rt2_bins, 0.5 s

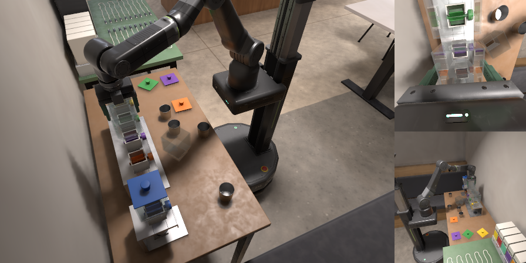R 662 195 313, -1 0 -100, -100 0 1, 88. Base. Camera 652 853 912, -24 -61 -76, -92 39 -1

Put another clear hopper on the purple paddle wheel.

0 129 128 118 128 128 128 77 128 128 128
